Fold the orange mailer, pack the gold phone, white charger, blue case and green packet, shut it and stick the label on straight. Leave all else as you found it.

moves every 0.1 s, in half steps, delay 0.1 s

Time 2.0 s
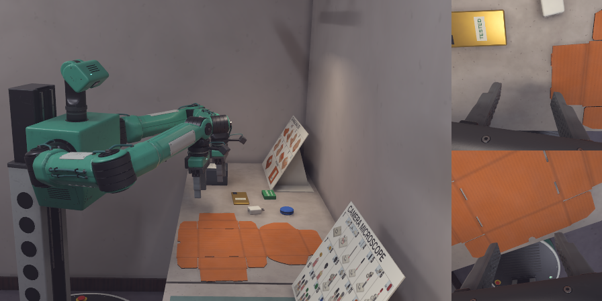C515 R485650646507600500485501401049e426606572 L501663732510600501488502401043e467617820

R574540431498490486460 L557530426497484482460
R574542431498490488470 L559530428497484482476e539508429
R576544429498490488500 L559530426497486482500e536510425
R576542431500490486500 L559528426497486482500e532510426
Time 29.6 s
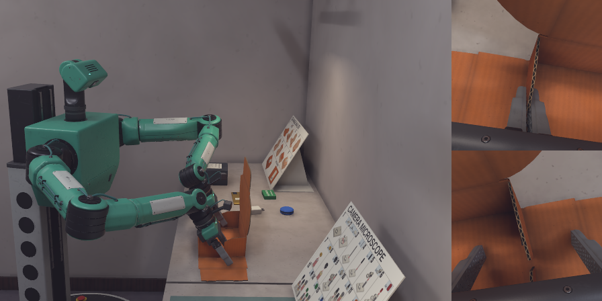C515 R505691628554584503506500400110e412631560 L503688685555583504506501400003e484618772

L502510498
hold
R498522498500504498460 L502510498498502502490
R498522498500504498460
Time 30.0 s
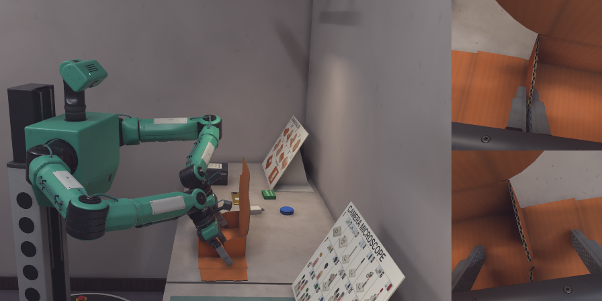C515 R505691628554584503505500400099e412631560 L503688685555583504506501400003e484619771

R498522498498502500460
R498522498498502500460
R499522496500502498460
R499522496500502498460
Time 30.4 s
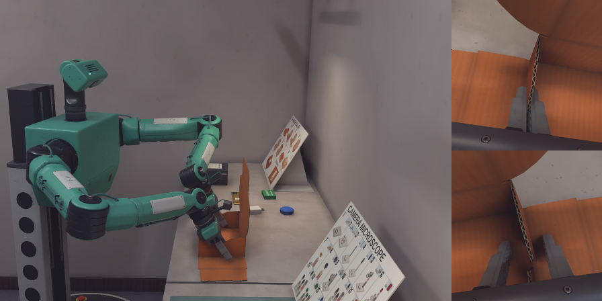C515 R505691628554584503505500400024e412631560 L503688685555584504506501400003e484619771

hold
hold
L500510500498502500528
hold
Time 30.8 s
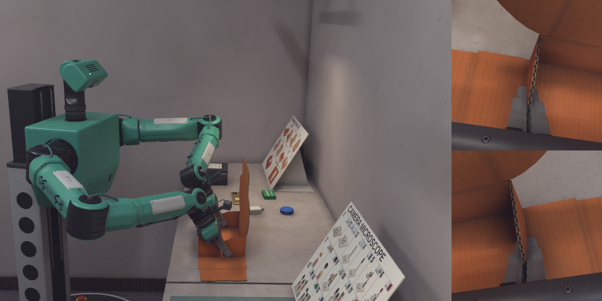C515 R505691628554584503505500400002e412631560 L503689685555584504506501400017e484619772

hold
hold
L496492499500500502500
L482456499499500506500e498472502
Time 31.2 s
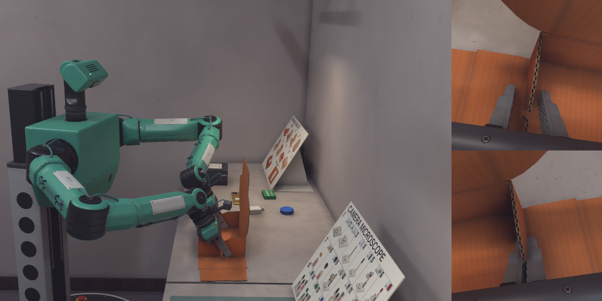C515 R505691628554584503505500400002e412631560 L503689685554584503505500400031e484619772

L464420504500500512485e495454509
L452412518500498510500e493452519
L447428533e491458532
R499522496504502499500 L442460554501500496500e491470542
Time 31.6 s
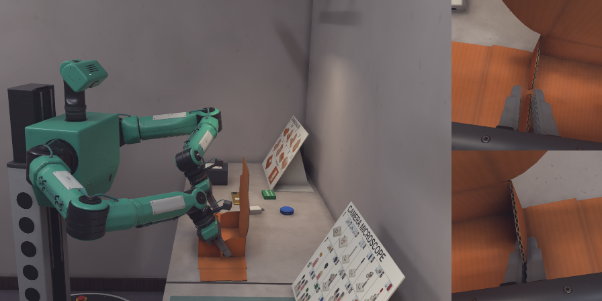C515 R505691628554584503505500400002e412631560 L493672689549587503506500400016e482609777

R499522496508502499500 L435496571502500486485
R500522498510502498500 L428526567501498482500
R500522498510500500500 L423544551503498479500
R500522498512500500500 L421554539503500479500e511528468
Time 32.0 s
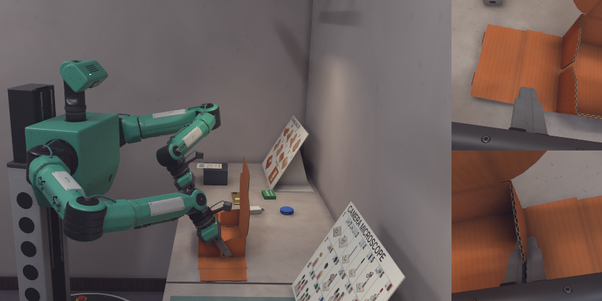C515 R505691628553584508505507400002e410632558 L477675702560580504506500400000e482610781

R498522498510502500500 L427556534501500482500e511536458
R498522498506502499500 L463552522e506540473
L505546507502500498500e504528499
L533534503e499514516
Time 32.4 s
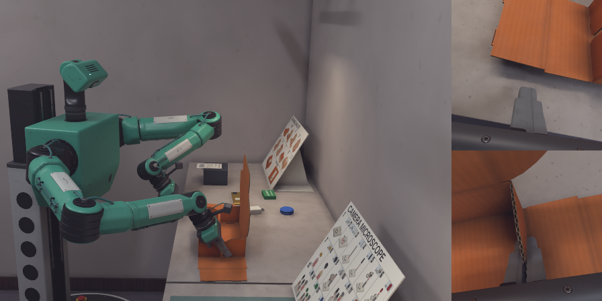C515 R505691628553584512505511401002e409632558 L469687707567574504506500400000e483617776

L543522501e496506523
Re500510500 L549510500e497496531
L547498502498502500500e494488535
L529484503488508502500e489484555
